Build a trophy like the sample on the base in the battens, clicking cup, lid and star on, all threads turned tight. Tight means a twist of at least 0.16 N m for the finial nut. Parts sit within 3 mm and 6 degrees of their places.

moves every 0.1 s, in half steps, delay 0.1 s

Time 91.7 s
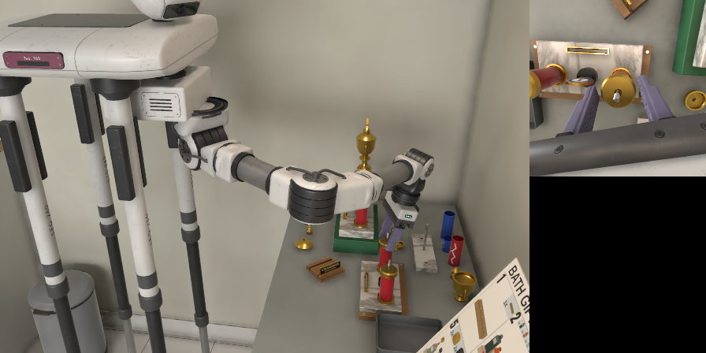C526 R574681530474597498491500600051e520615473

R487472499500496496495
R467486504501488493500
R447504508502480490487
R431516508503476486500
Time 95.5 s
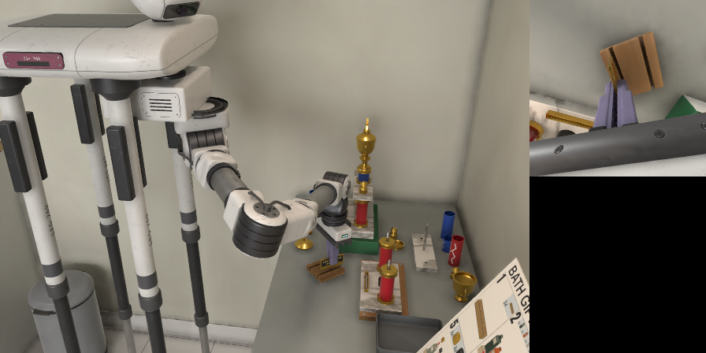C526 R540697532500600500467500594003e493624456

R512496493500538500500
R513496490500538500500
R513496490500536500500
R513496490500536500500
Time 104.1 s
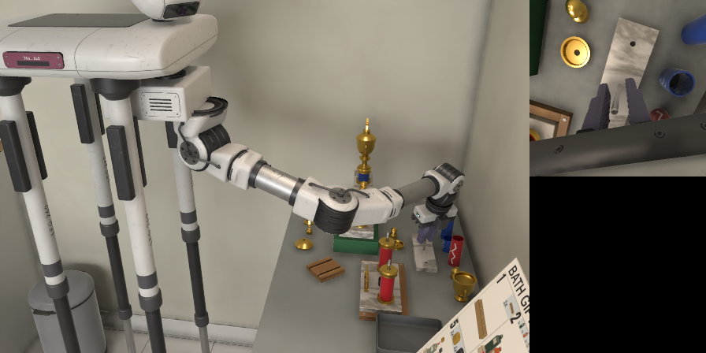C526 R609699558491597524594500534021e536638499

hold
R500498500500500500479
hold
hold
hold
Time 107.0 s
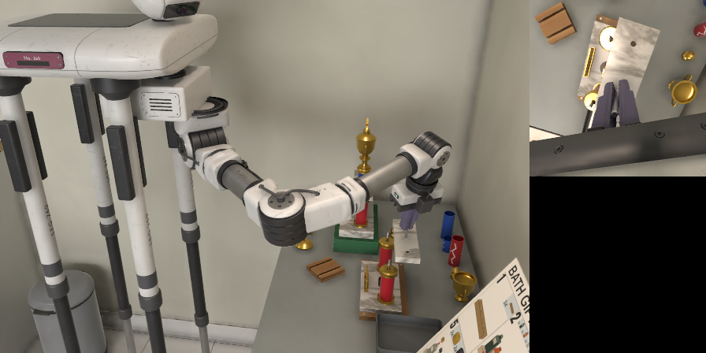C526 R581659514492597524594500533006e506620462

R458500509
R454502509501498502500
R464506507
R480512504
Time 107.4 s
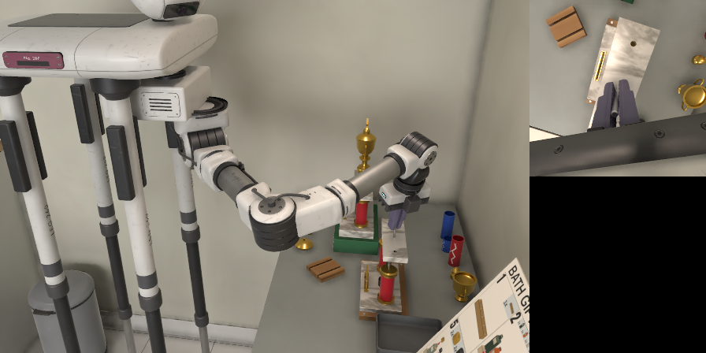C526 R573660516491597524594500534006e500622459

R492516501
R499516498
R500518500
R500518500
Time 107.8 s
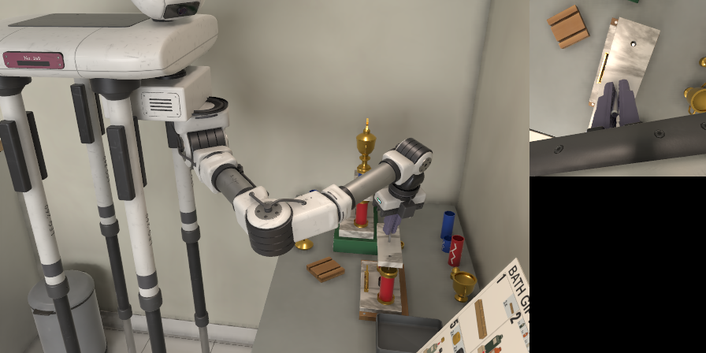C526 R572664516491597524594500534006e499623458

R500518500
R499520498
R500520500
R500510500
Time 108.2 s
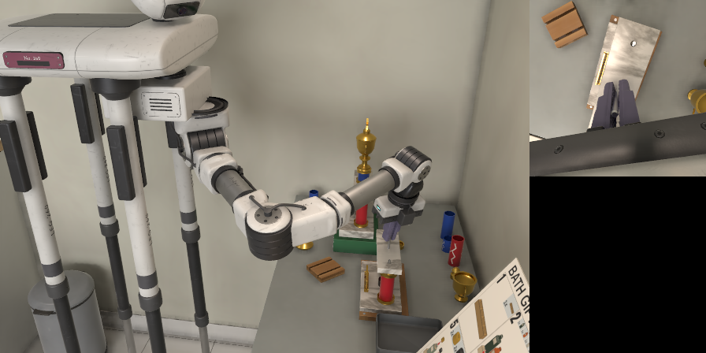C526 R572669516491597524594500534006e499626459

hold
hold
R500498500
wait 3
R500500500500500500510
R500500500500500500509
hold
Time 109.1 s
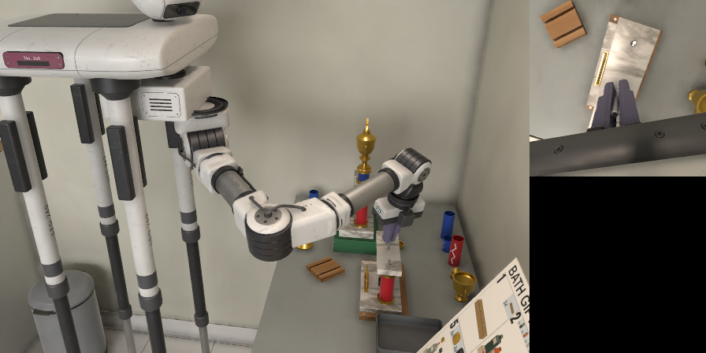C526 R572669516491597524594500534006e498626459

hold
R500498500
R500474500
R500442500
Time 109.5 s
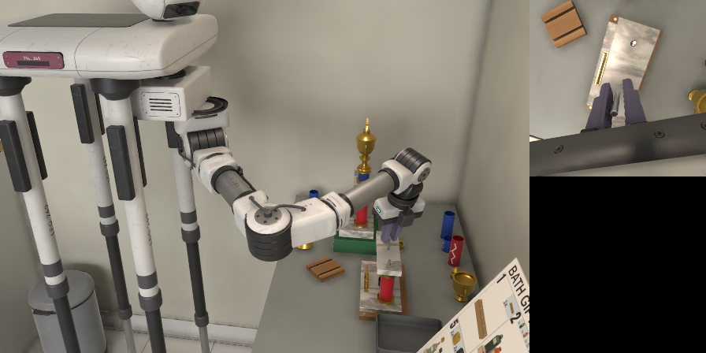C526 R572668516491597524594500534015e499625458

R500428500
R501430502
R508438503500498500500e512454503
R519448505497494499506
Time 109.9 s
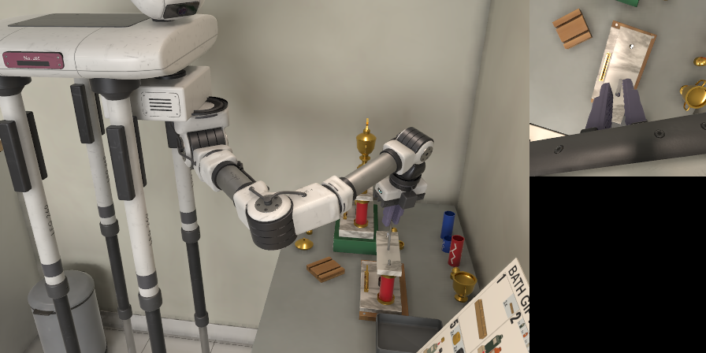C526 R572653516491597524594500534015e501616459

R542488510494488496500
R564536518491482495510
R576564519489478496500e561496541
R577570521489478496514e561498545
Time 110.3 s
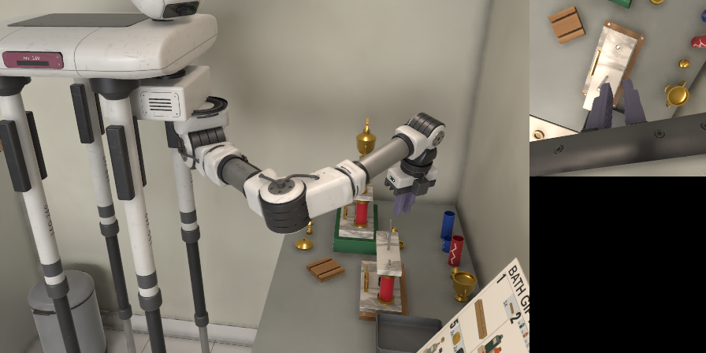C526 R583654519491598519590500544022e512613466

R576570519491478493500
R578570519490478491504
R579570520490478491500
R579572520490476491504
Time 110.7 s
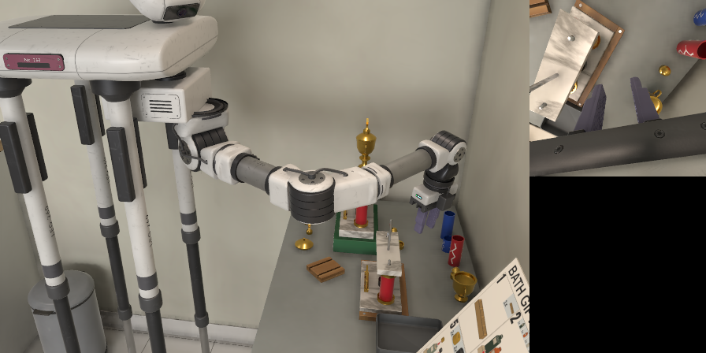C526 R599669523492599510581500559033e525616477

R579572520490476491500
R579570520492478491503
R569568518492480491500
R558564514494484492500
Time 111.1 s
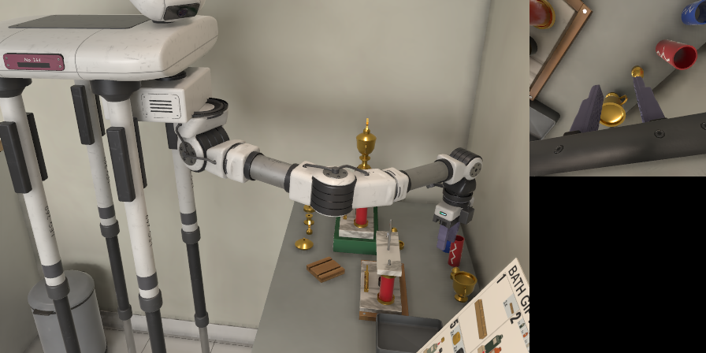C526 R614683527496600504571500570040e534620489

R539550509495490493500
R517536504497494497500
R505518502
R502506499
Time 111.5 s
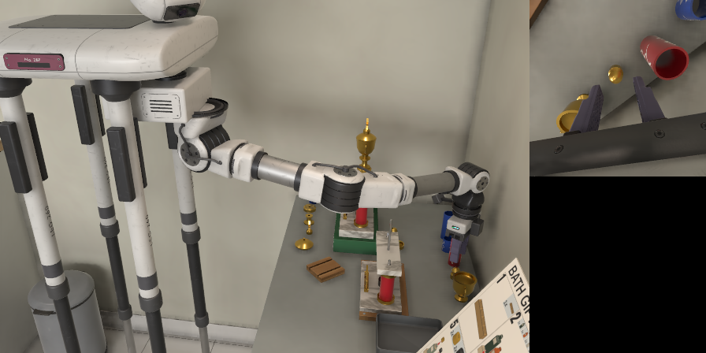C526 R623694530499600500565501576040e539625499

R500502500
hold
R499502498
R498516496
R497536493501500497500
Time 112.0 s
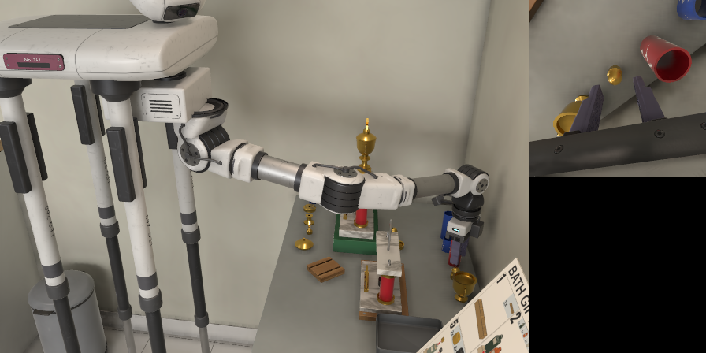C526 R623695529500600500565500576040e539625499

R497546493
R498544496
R500536500
R501528502
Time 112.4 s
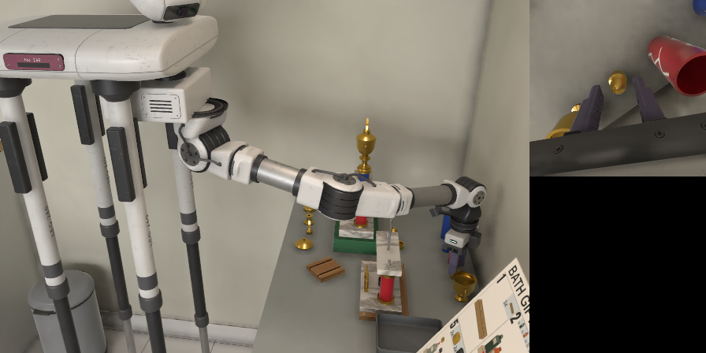C526 R622705528500600500565500576040e538630499

R500516500
hold
hold
R500500500500500500460
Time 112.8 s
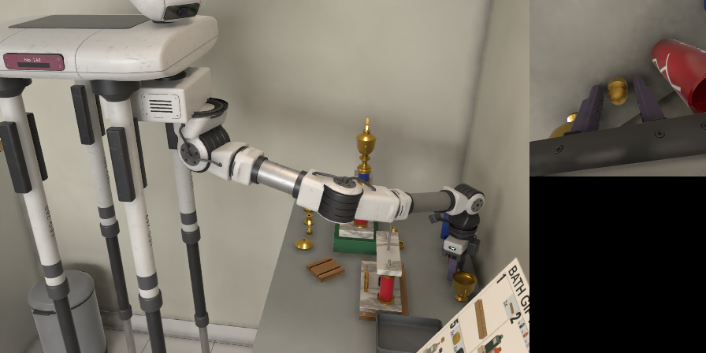C526 R622707529501600500565499576040e538631499

hold
hold
hold
hold
hold
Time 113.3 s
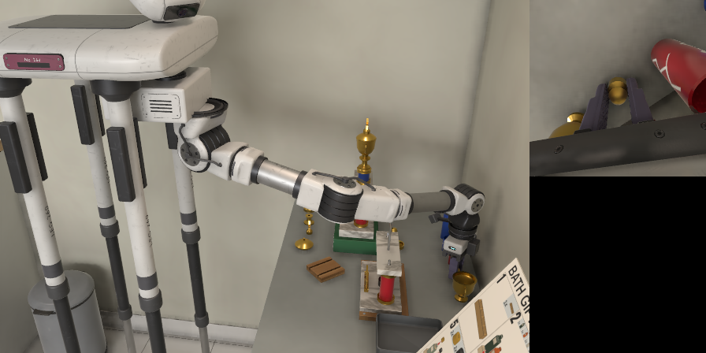C526 R622707528501600500565499576024e538631499

hold
R500484500
R497462497
R482442488500492500500
R464432478501484502500
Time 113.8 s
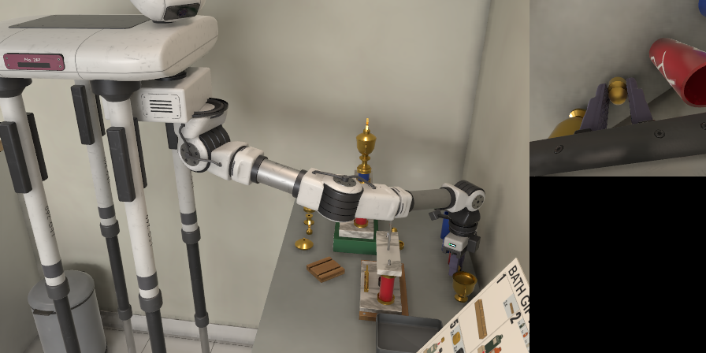C526 R622702528501600500564499577024e537627495

R446438467501476502500
R433446461501470502500
R427452458501468502500
R426452456499468503500
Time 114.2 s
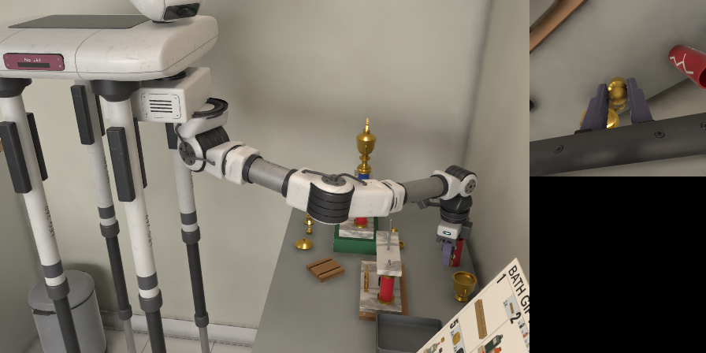C526 R609689521501600500548499588024e526621479

R426452456499468503500e437480436
R425452458501466502500
R426452456501466502500
R426454456501468502500
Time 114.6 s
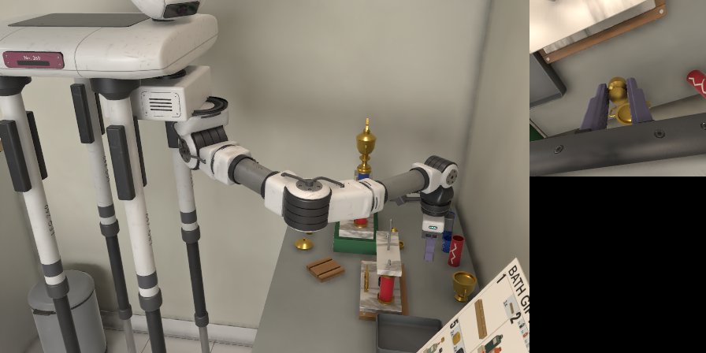C526 R593678511501600500525500597024e512616466

R427452458501468502500
R428454459501468502500
R436464462499472503500
R450478469500476500500
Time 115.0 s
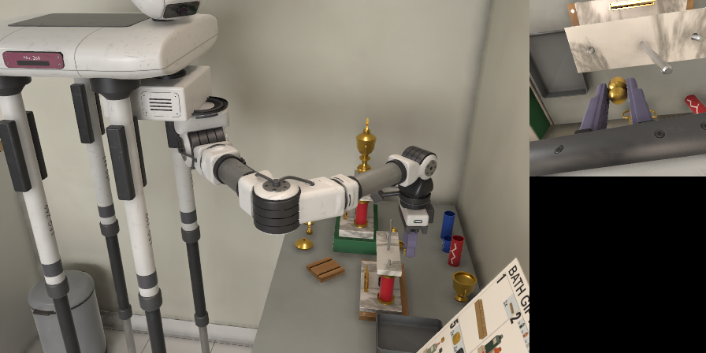C526 R580669503501600500504500600024e500612458

R470496480500484500500
R485510491
R495512498
hold
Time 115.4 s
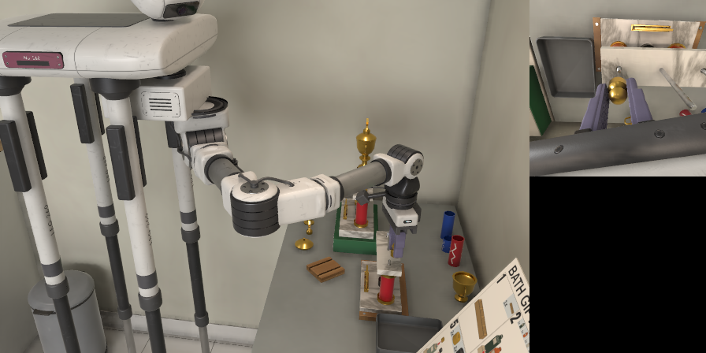C526 R572668498500600500492500600024e492611454

hold
R491504504
R481510506501498502500
R485514505
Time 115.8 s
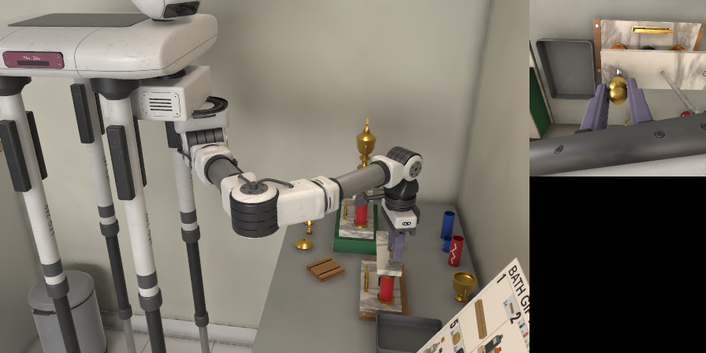C526 R571668499500600500492500600024e492611454

R496516502
R501518502
R500518500
R500512500
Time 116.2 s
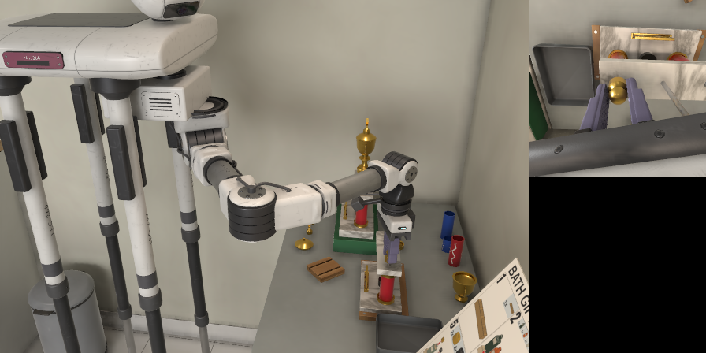C526 R569672499500600501491499600024e491613454

hold
hold
R500502500497546499500
R500502500497590499500e500506500
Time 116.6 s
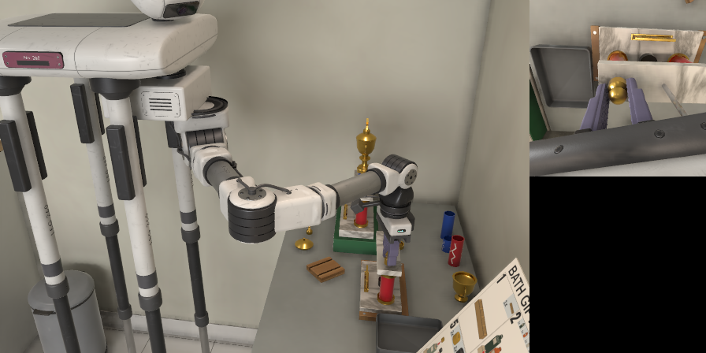C526 R569673499500600501496499600024e491613454

R499502498500606500500
R501502497500608500500
R501502497500608500500
R499502498500608500500
